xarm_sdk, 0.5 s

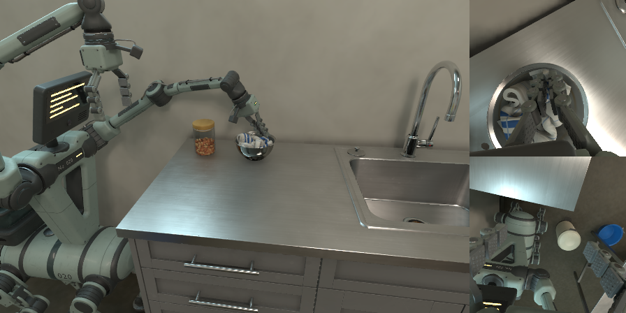R 449 -177 1190, 0 0 -100, 0 -100 0, 116. L 800 218 996, 47 24 -85, 85 -39 36, 4. Camera 862 -822 1406, -15 89 -44, 99 16 -2
right.set_servo_cartesian([448.7, -176.6, 1190.3, -179.9, -0.1, -0.2])
right.set_gripper_position(850)
left.set_servo_cartesian([799.7, 218.2, 995.6, 156.8, -22.9, 75.0])
left.set_gripper_position(30)

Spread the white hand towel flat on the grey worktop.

right.set_servo_cartesian([477.2, -180.6, 1187.3, -170.7, -3.5, -14.1])
right.set_gripper_position(753)
left.set_servo_cartesian([794.4, 208.1, 1067.4, 151.4, -25.5, 75.8])
left.set_gripper_position(0)
